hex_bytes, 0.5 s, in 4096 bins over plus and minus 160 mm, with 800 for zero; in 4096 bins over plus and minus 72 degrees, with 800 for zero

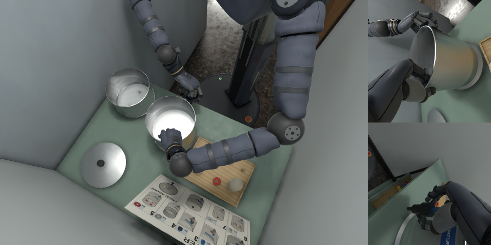R -31 880 441, -11 90 -42, 97 0 -25, 40, tips 15 19 124, 24 74 125, 6 74 125, -10 41 66, -22 39 60. L -116 821 214, -47 88 5, -10 0 -99, 0, tips 15 -41 124, 24 -54 125, 6 -54 125, -10 -43 56, -22 -42 51. Base. Camera 995, -6 94 34, 100 6 0

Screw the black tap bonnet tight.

7F88097F380C801819B9C80085D8007F57CA802800795800800800800800800800800800800800800800FFF800800800800800800800800800800800800800800800800800800
